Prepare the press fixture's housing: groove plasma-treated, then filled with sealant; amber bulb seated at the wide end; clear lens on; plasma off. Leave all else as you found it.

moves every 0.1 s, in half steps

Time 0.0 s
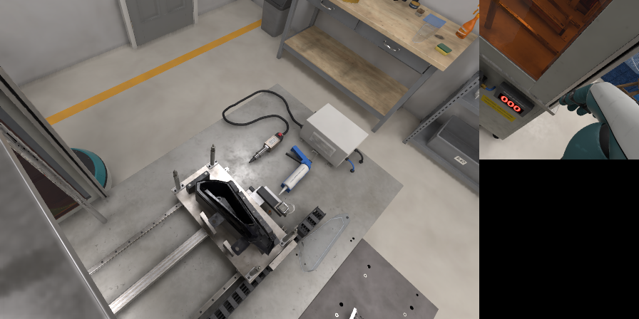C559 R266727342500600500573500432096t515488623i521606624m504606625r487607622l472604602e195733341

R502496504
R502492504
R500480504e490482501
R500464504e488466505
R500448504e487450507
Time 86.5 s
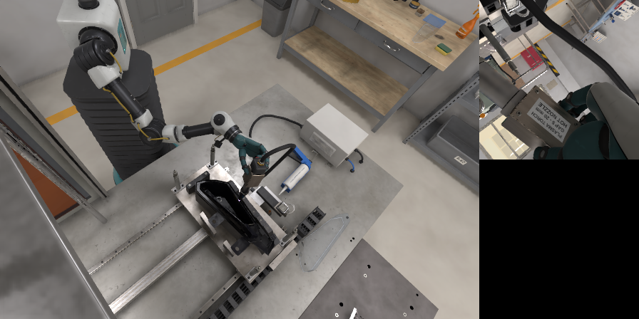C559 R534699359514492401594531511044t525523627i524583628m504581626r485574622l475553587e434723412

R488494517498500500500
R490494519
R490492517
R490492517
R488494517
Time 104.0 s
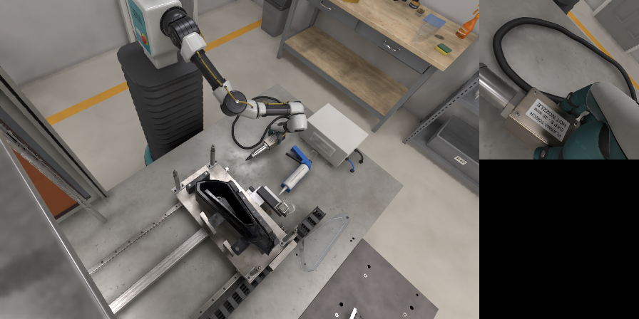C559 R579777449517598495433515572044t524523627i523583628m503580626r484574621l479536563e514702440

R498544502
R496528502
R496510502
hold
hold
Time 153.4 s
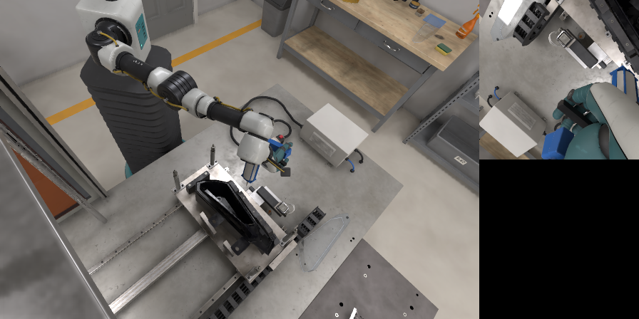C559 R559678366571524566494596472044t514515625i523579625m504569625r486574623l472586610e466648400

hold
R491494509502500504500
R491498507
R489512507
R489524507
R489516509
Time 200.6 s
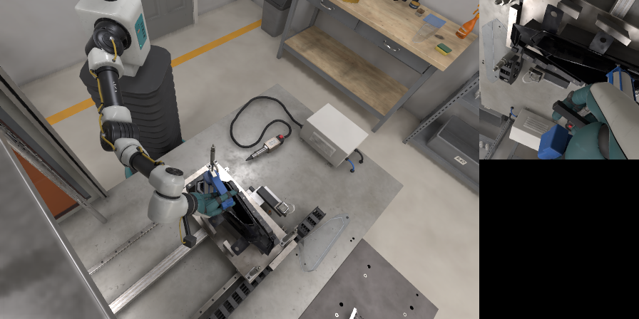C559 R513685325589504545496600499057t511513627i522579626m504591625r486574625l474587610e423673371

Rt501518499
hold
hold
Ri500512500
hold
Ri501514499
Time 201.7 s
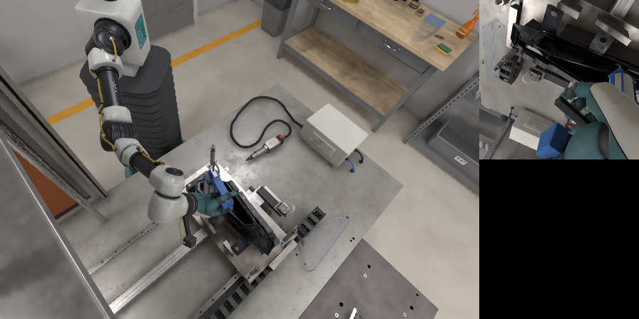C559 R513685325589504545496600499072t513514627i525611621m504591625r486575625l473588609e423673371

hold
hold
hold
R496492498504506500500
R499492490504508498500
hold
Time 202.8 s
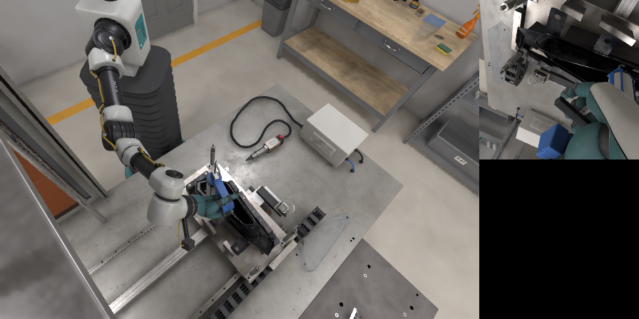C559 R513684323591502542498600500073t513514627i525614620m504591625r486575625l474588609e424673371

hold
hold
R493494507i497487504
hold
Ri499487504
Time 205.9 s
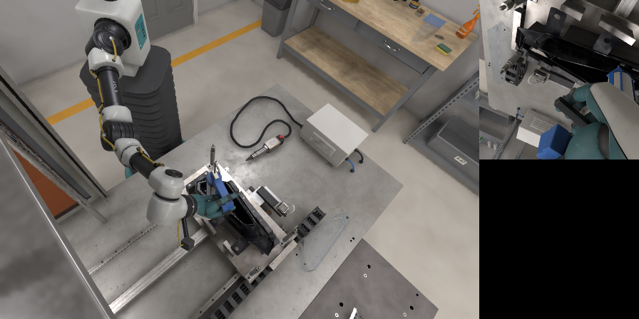C559 R513684323591502542498600500065t512513627i523595626m504591625r486575625l474588610e424673371

Rt497518499i502514497r501489498
Ri501513496
Ri501512495l504491502
Rt496518498
hold
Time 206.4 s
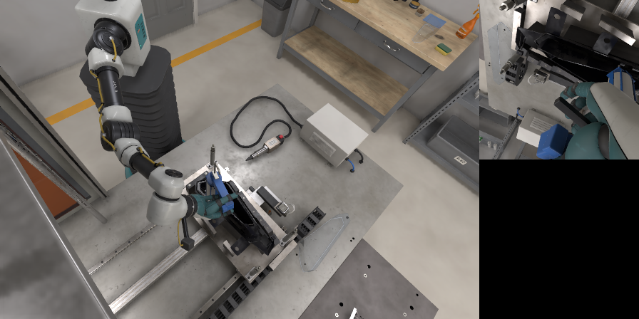C559 R513684323591502542498600500073t512514627i525613620m504591625r486575624l474588609e424673371

hold
Ri500500501r500507500
Rr500511500
Ri500501500r499511500
Rt499513499i500505497r499505500l503487503
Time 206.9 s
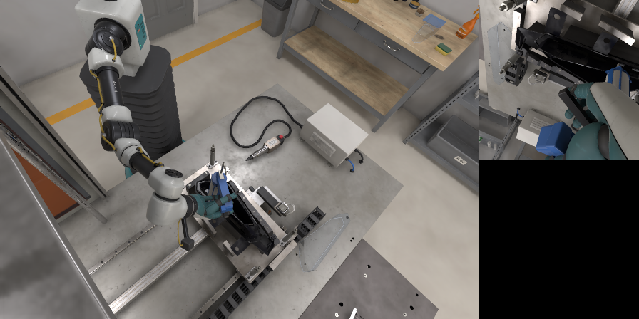C559 R513684323591502542498600500068t509520626i525615620m504591625r487587625l475591608e424673371

Rt500509499i500506497r498495500l502486503
Ri500503498r498491500l501486503
hold
Rt500510499i500501499
Rt501513499i500499501r499495500
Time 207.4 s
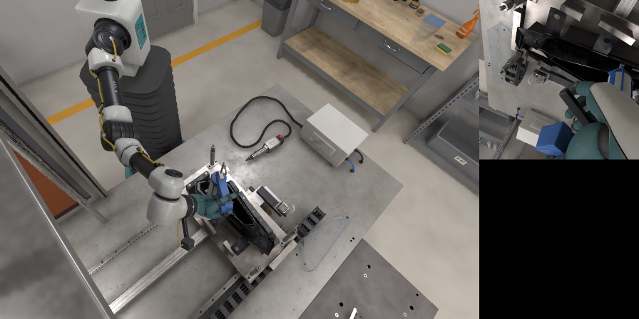C559 R513684323591502542498600500071t509520626i525620617m504591625r485583625l474589609e424673371

Rt501515499i500498502l503489502
Ri500499501
Ri500503498
Rt500513498i501505497
Ri502507495r503495499
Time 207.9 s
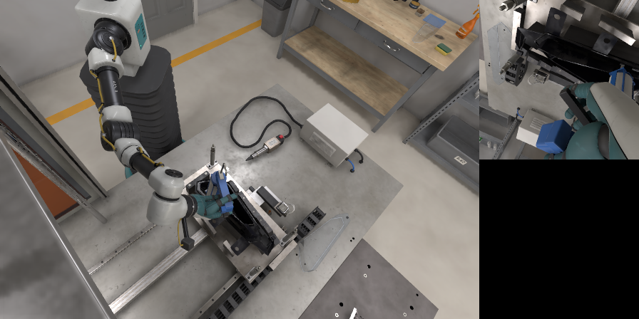C559 R513684323591502542498600500069t510522627i525621617m504591625r485584625l474589609e424673371

Rt499512498i502505496
Ri502505497
hold
Ri501505496
Ri500505496
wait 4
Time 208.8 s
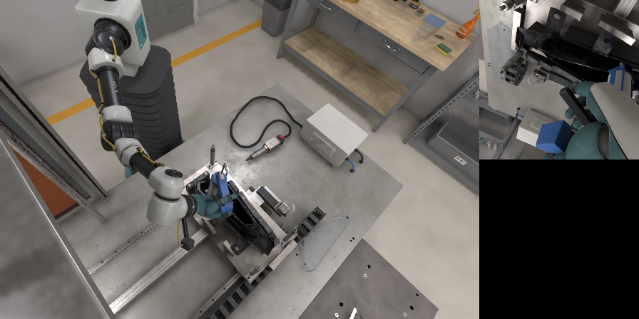C559 R513684323591502542498600500072t511523626i527627613m504591625r488584624l476590608e424673371

R491492509504498498500
R487490509507494495500
R485488509507492493500
R485488509507492495500
R489490511506496497500
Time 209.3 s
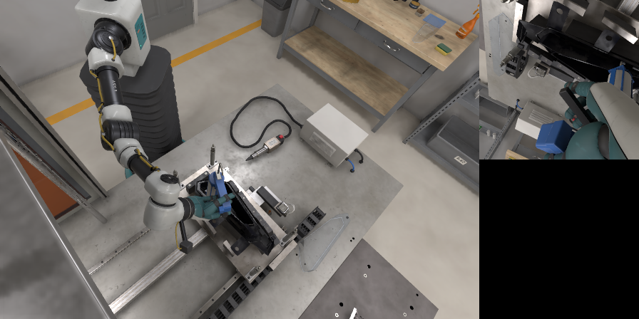C559 R512683323589497546502600502072t510523626i527627613m504591625r488584624l476590608e424672371

hold
hold
hold
Ri496495503m500493500r500495499
Ri495490506m499491501r500486499
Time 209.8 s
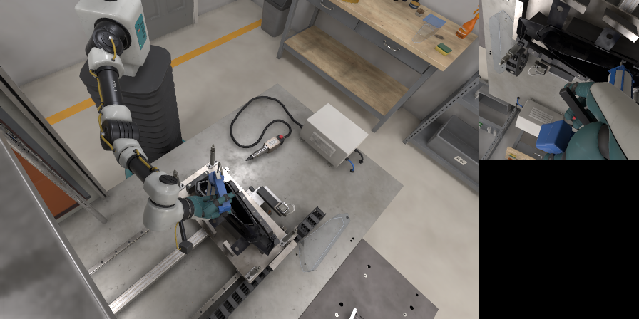C559 R512683323588496546504600503068t510523626i524622616m504587625r488584623l476590608e424672371

Ri496488507m498494503
Ri499487506m499493502r500488499
Rt500513498i502487505m500492501r500490499
Rt500514498i506486505m500490500r500491499
Ri506486504m500490499
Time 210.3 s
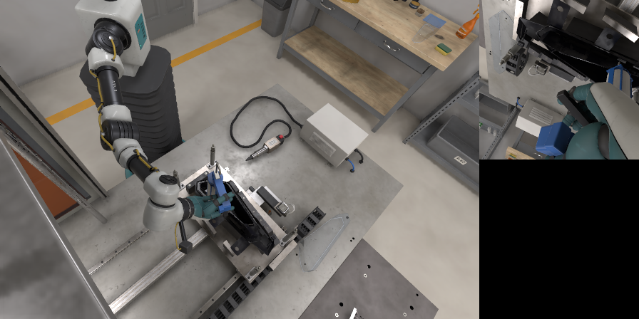C559 R512683323588496546504600503055t509521626i526603625m503578627r488580623l476589609e424672371

Rt501514498i505485503m500489499
Rt502515498i502486502m500489498l500490502
Rt503515499i499486502m500488498
Rt504516499i495487501m500488497
hold
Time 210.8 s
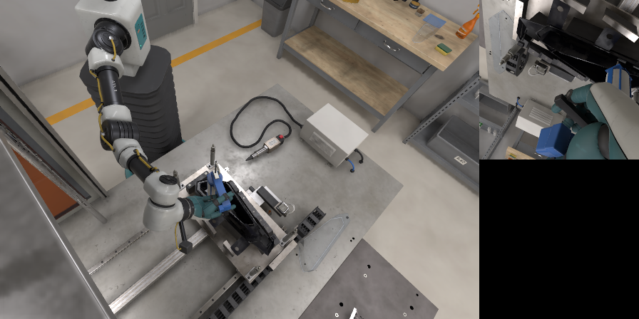C559 R512683323588496546504600503046t508519626i527588628m503572627r488577623l476586609e424672371

hold
hold
Ri500504500m500509500r500494499
Ri501511499m500513502r500492499
Ri502514498m500514502r500491498
Ri504513496m500514501r500489498
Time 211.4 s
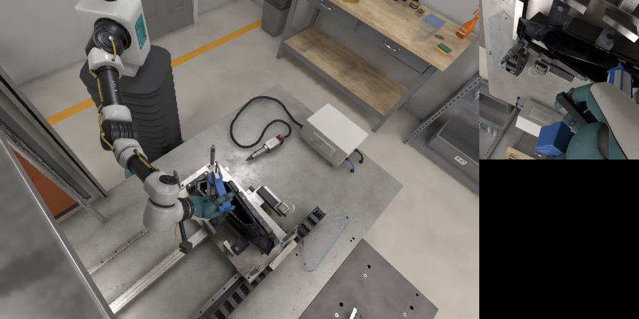C559 R512683323588496546504600503056t510520626i526599626m503583628r487578623l476587609e424672371

Rt501515498i505513495m499512499
Ri506512495m499510499
Rt499514498i505512494
Ri501512493m500503499l502490502
Ri499511494
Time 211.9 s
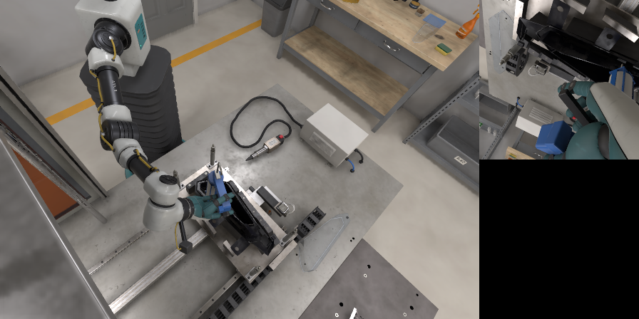C559 R512683323588496546504600503072t510522626i533619617m502597627r487579623l475588609e424672371

hold
hold
hold
hold
R487496513504496500500
R480498516506494501500
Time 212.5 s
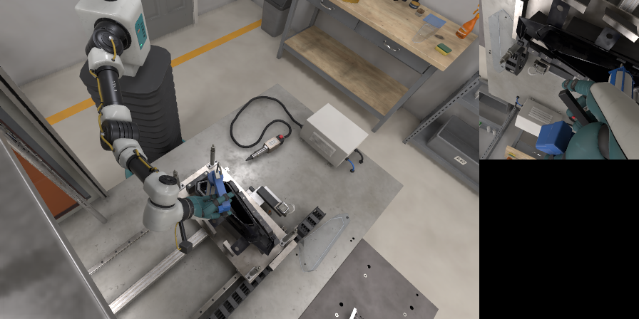C559 R511683324588495548504600503076t510521626i532626613m502598627r487579623l475588609e424672371

R474500518508492501500
R474498518506494499500
R478496516506496501500
hold
hold
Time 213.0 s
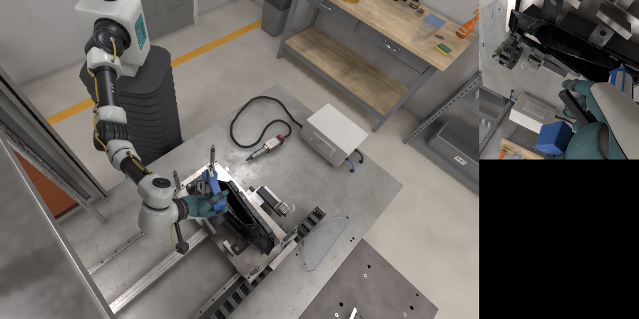C559 R508684325586493551505600506076t510521626i532626613m502598627r487579623l475588609e420672370

hold
hold
hold
Ri491494504m502494499r500494499
Ri490493505m502486500r500489500
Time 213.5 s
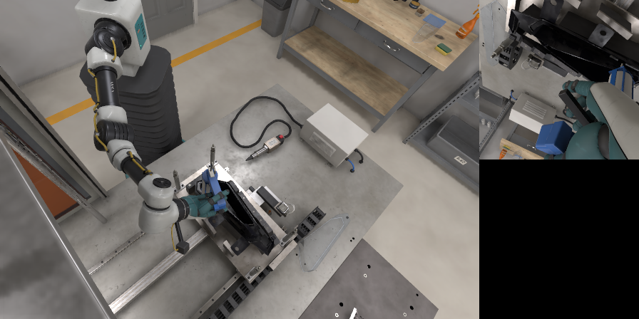C559 R508684325586493551505600506072t510522626i526623616m503594626r487580623l475588609e420672370

Ri493488506m500489501
Ri499487506m499490501r500488499
Ri503487505m499490500
Ri503486505m500490500
Ri501486504m501490500
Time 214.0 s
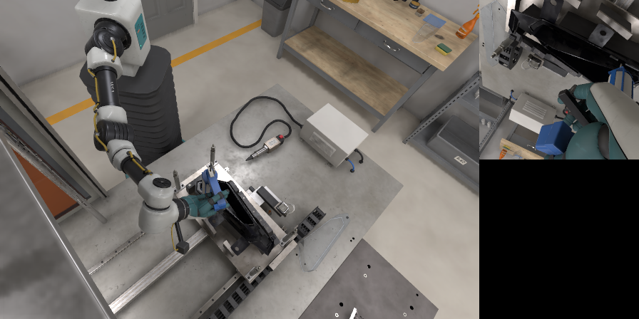C559 R508684325586493551505600506055t510521626i525603624m503579627r487580623l475588609e420672370

Ri501486503m501490499
Ri501486502m501489498
Rt501515498i500486501m501488498r500490499
Ri499486501m500489498
hold
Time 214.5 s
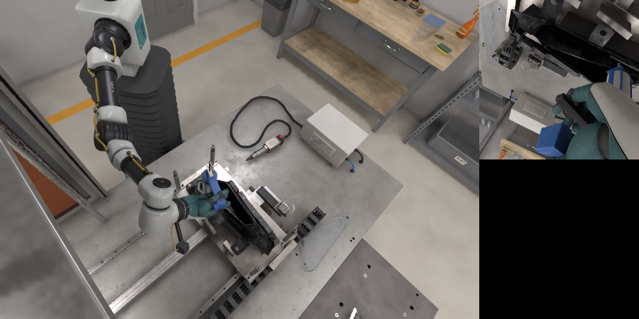C559 R508684325586493551505600506045t508519626i526586627m503572627r487576623l476586610e420672370

hold
Ri497489500
Ri499502500m500509500r500491499
Ri501508500m500513502
Ri503514498m500514502
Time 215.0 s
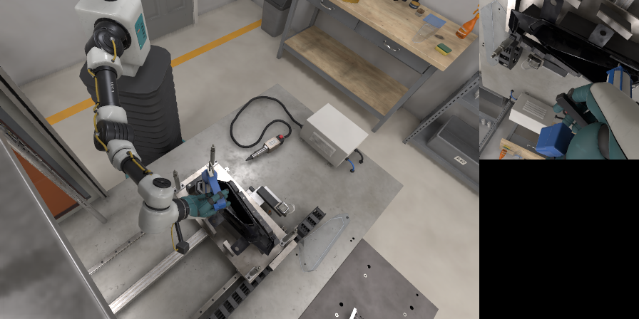C559 R508684325586493551505600506050t508519626i525590627m503579627r487577623l476586610e420672370

Ri505513497m500514501r500489499
Ri506513496m500511499
Rt500515498i506513496m500510499
Rt499515498i503513495m499507499r501487498
Ri500513494
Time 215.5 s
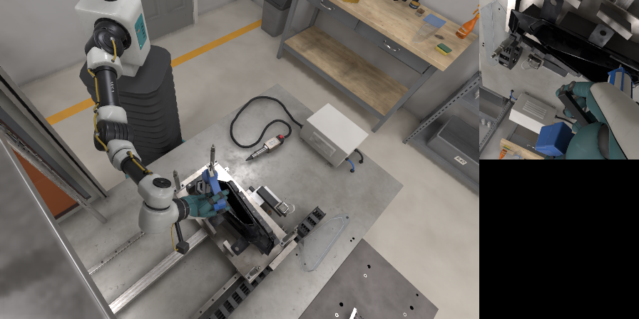C559 R508684325586493551505600506070t510520626i533613620m502597628r487578624l475587610e420672370

Ri499513493
hold
hold
R487498511504496502500
R481500514506494503500
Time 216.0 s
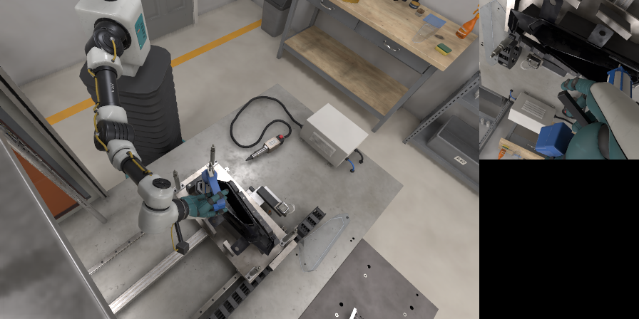C559 R507684326585493552505600506076t509520626i532624614m502598627r487578624l475587610e420672370

R483500515
R489496511506498501500
R493494509
hold
hold
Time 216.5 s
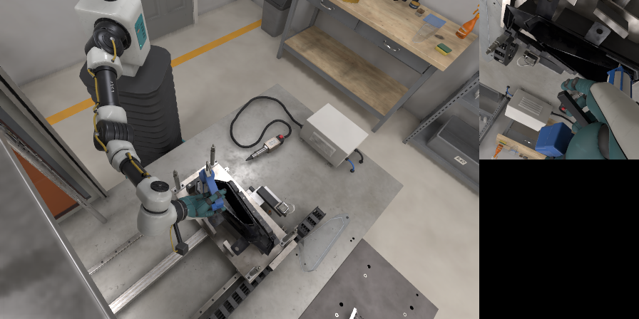C559 R506685326584491553505600508077t509520626i532624614m502598627r487578624l475587610e420672370

Ri491496503m502489499
Ri490488506m501486500
Ri493488506m500489501
Ri500487505m499489500
Ri503486504m500489499
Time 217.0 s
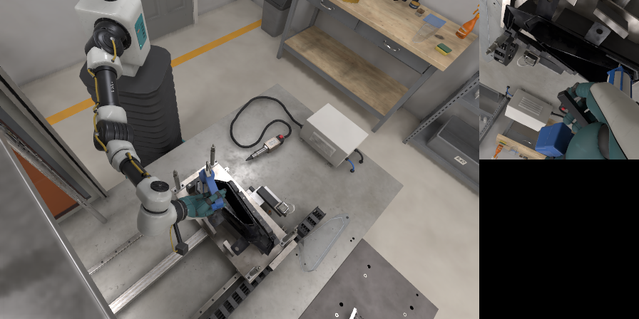C559 R506685326584491553505600508060t509520626i524609622m503581627r487578624l475587610e420672370

Ri502486504m500489499
Ri501488503m501490499
Ri499490502m501490499
Ri499490502m501490499
Ri499490502m501490499r500488499
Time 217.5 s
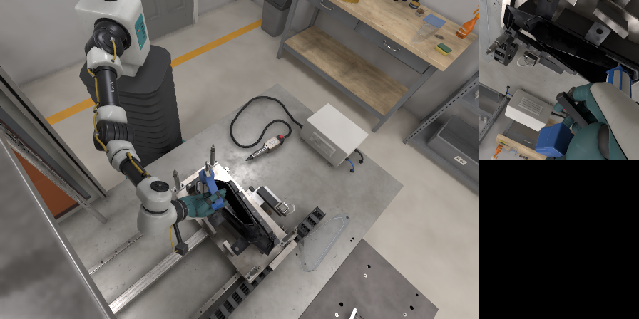C559 R506685326584491553505600508048t508519626i524590626m503574627r487577623l476586610e420672370

hold
Ri499489501
Ri499487500
Rt502517498i497488499m500490498r500487498
Ri498490500m500492499r500488498
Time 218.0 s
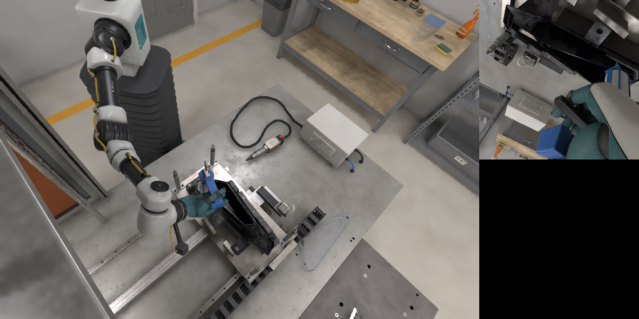C559 R506685326584491553505600508043t507518626i523581627m503570627r487575624l476585610e420672370

Rt503517498i499490500r500489498l501493501
Ri500492501m500494500
Rt504518498i500492500r500491499
R493494509502500502500m500494499l501495501
Rm500493499
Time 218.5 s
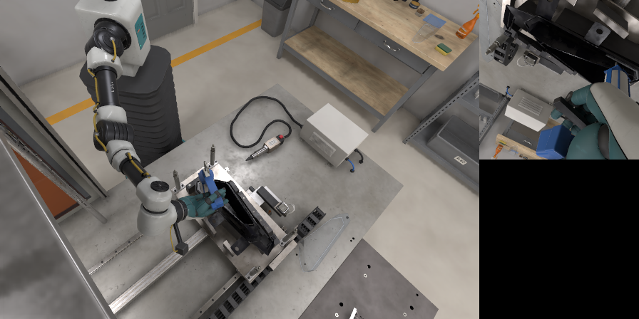C559 R506685326584492553505600508042t507518625i524579627m503570628r488574624l476584610e420672370

Rt505518499i499493500
hold
hold
hold
Ri500508500m500508500
Ri500504501m500512502
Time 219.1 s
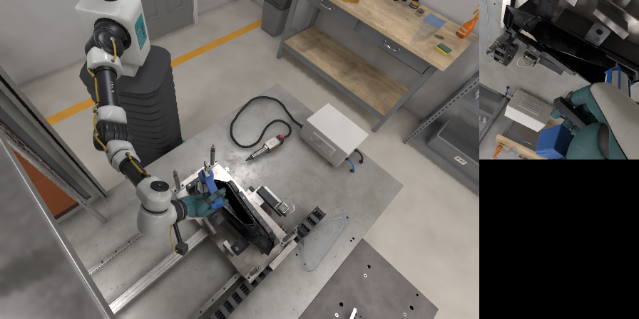C559 R506685326584492554505600508045t508518626i524583628m503571629r487574624l476584610e419672370

Ri502514499m500514502
Rt502516498i503514497m500514501r500489498
Ri504513497m500512500r500488498l501493501
Rt501515499i504513496m499511499
Rt500514499i504513495m499507499
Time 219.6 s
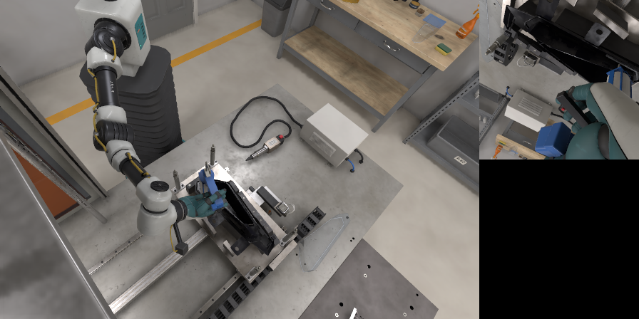C559 R506685326584492554505600508065t510519626i528606624m503593630r487577624l475586610e419672370

Rt499515499i502513494r501486498
Ri500513493l502493501
hold
hold
R496490504502502502500
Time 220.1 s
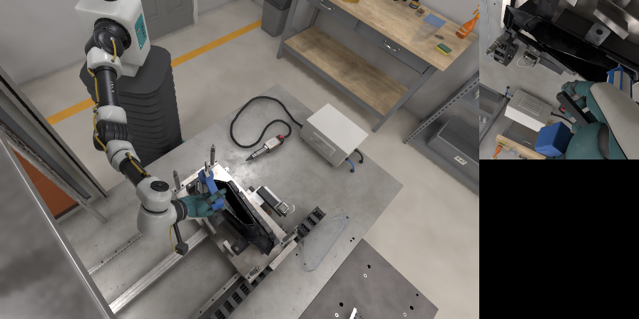C559 R506685326584492554505600508076t509519626i529622616m502597630r487578624l476587609e419672370

R500490498502504500500
R503488494500506500500
R503490494500506498500
R501490494500506498500
R501490494500506498500
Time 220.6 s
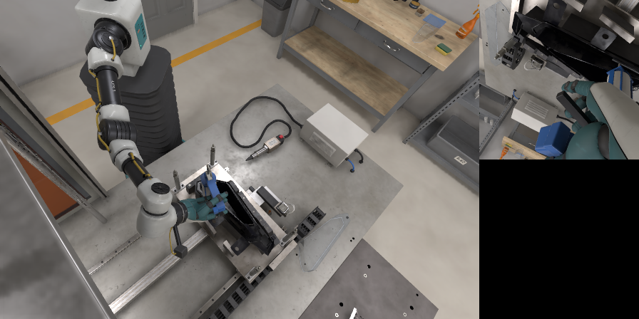C559 R507684323586491551508600506076t509519626i529623615m502597630r487578624l476587609e423670370

R501488494500506500500
R500488496500506500500
R500490502500504500500
hold
hold
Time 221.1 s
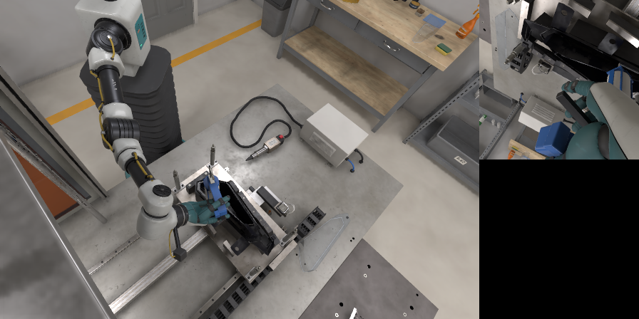C559 R509683320587490548509600503076t509519626i529623615m502597630r487578624l476587609e425669371

hold
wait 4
R493492513
hold
hold
hold
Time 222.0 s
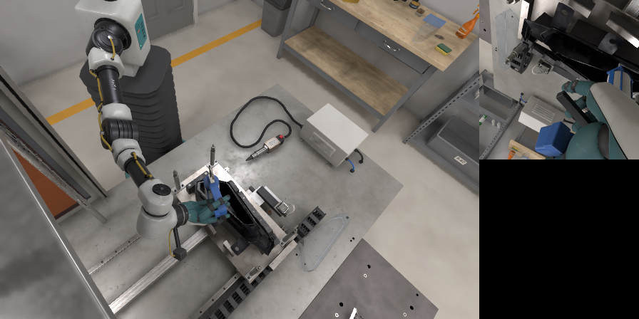C559 R509683320587490548509600503076t509519626i529623615m502597630r487578624l476587609e424669371

Ri493494504m502501498
Ri492488506m502486500
Ri495488506m500486500
Ri500487506m499486499
Ri503486505m500486498
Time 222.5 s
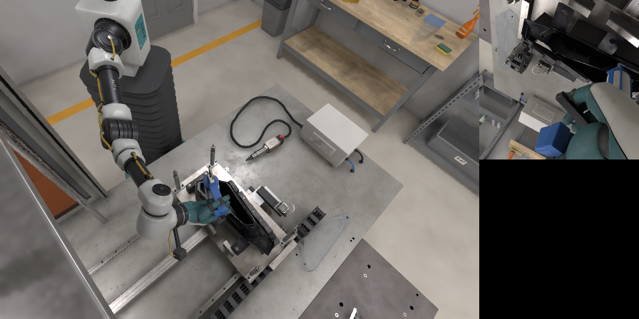C559 R509683320587490548509600503060t508519626i523607624m503581628r487578624l476587609e424669371

Ri506486504m500487497
Ri505486504m501488498
Rt502516499i504485503m500488497
Ri501486502m500488497r500487498
Rt504517499i499488502m500488497r500489498l500493501
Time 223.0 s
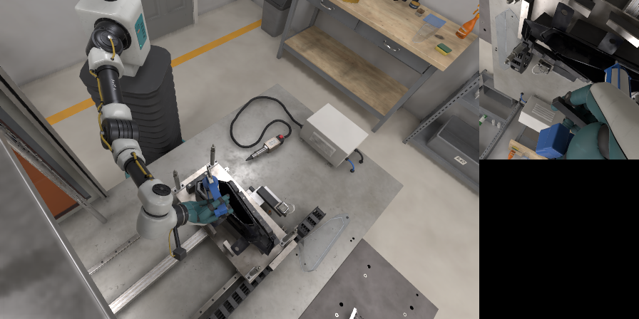C559 R509683320587490548509600503048t506517626i529591628m503570626r488575624l477585610e424669371

Ri498494501m500489497r500490499
hold
hold
Ri501504499m500509501
Ri501512497m501510501
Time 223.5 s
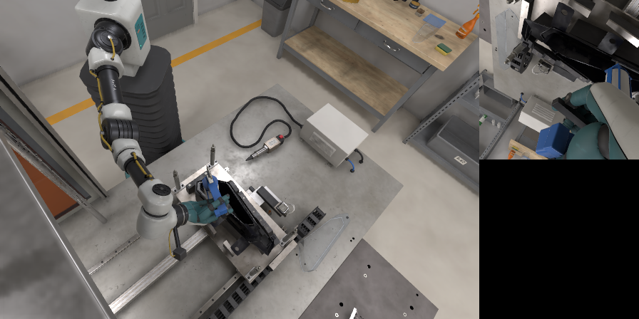C559 R509683320587490548509600503051t507518626i528594628m503572627r488575624l476585609e424669371

Ri498512497m502510501
Rt503517499i496512496m501510500r500489498
Rt501515499i497512495m500509499r500487498
Ri500511495m499509499r501485498
Rt500514499i504510495m499506499
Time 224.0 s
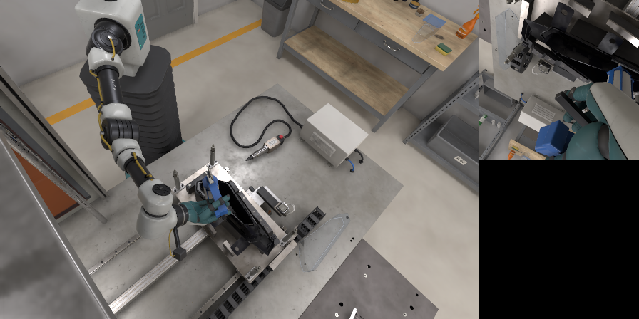C559 R509683320587490548509600503067t509518627i525612622m504587626r487578624l475587609e424669371

hold
hold
hold
R492494503504508502500
R490494497506514503500
R489494493506520503500
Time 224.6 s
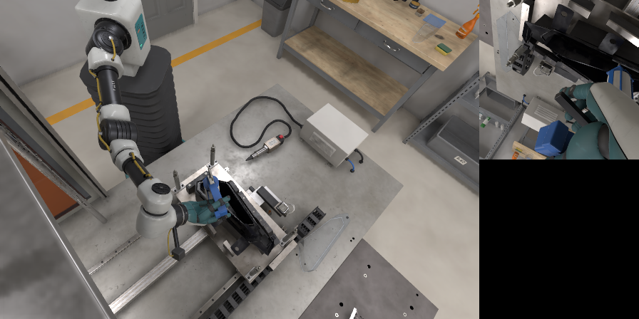C559 R509683319589490544509600503070t508518627i528616620m503590626r487579624l475587609e422671370

R488492497504518502500
R490492503504512502500
hold
hold
hold
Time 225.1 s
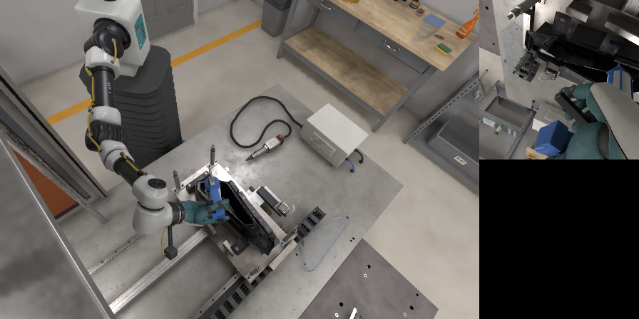C559 R508683317593490536509599504070t508518627i528616620m503590626r487579624l476587609e415672369

hold
hold
R495494506
hold
hold
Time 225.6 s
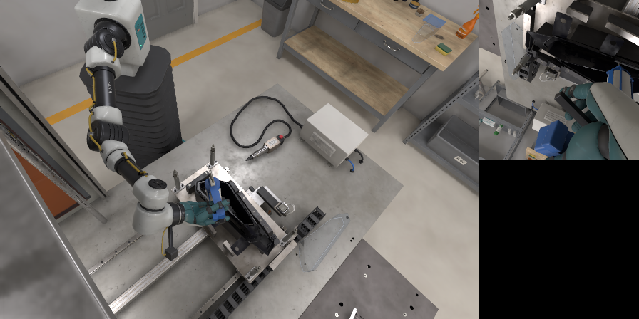C559 R508683317593490537509600503070t508518627i528616620m503590626r487579624l476587609e416672369

hold
Ri493494503m501493500
Ri493492504m500490501
Ri496487505
Ri501486505m499492501
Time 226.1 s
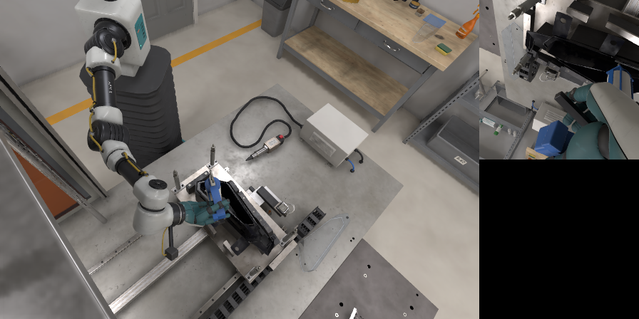C559 R508683317593490537509600504060t508518627i522605624m503580627r487579624l476587609e416672369

Ri503486504m500491500
Ri504486503m500490500
Rt502515499i504485503m500490499
Ri503485502m500490499
Rt503516499i501486501r500487498
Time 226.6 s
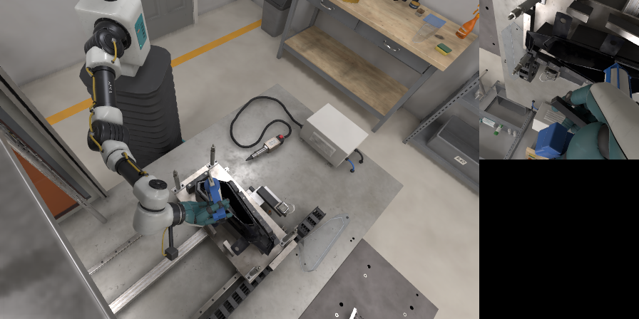C559 R508683317593490537509600504049t507517627i527589628m503572627r488576624l476585609e416672369

Rt504517499
hold
hold
Ri499499501m500511501
Ri502514498m500512501
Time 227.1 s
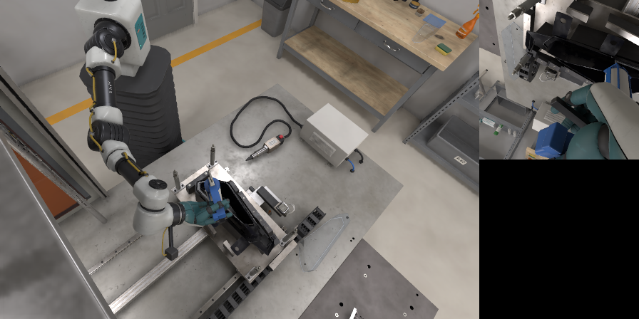C559 R508683317593490537509600504051t507517627i527590628m503576628r488575624l476585609e416672369

Ri503514497m500512501
Ri504513496m500511500
Rt501516499i505513495r500486498
Rt500515499i505513495m500504500
Rt499514499i502508497l502492501
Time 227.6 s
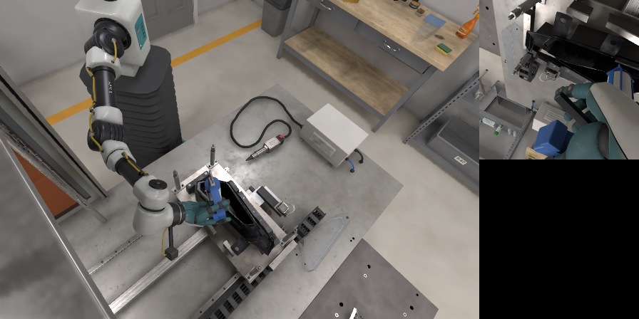C559 R508683317593490537509600504069t509518627i534613621m503589628r487578624l475586609e416672369

Ri499502499m500499500
hold
hold
R492494499504510502500
R493494493504518502500
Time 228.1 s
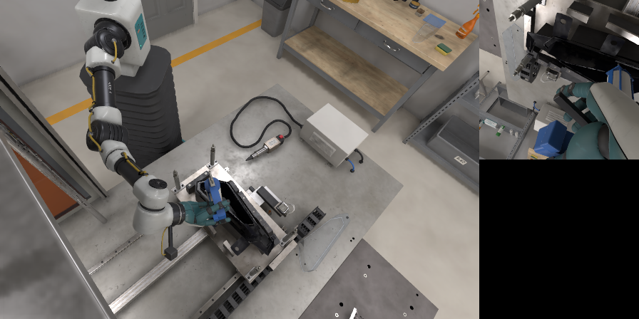C559 R508683316594490533509600504069t508517627i532613621m503589628r487578624l475586609e415672369

R491494493
R492492501
hold
hold
hold
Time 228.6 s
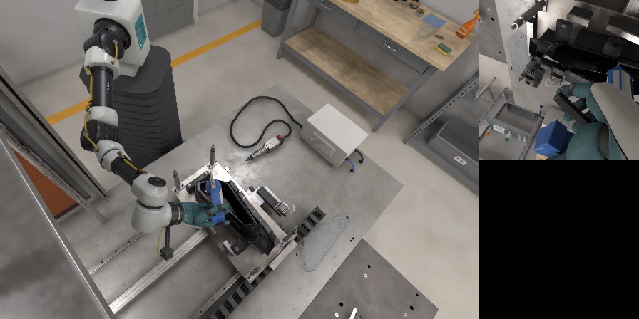C559 R508683314595490529509600503069t508517627i532613621m503589628r487578624l475586609e412672368

hold
Ri491488504m501489498
R493494507504502500500m500488499
Ri493487504m500488499
Ri499486503m500490500
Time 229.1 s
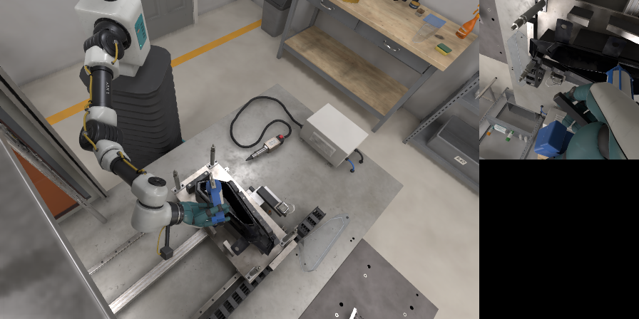C559 R508684314595490528510599503057t508517627i524601625m503578627r487578624l475586609e411672368

Ri501486502m500489499
Ri501486502m500489498
R495492508i501486501
Rt502516499i500486500m499493498
Rt503517499i499486500m499495499r500488498
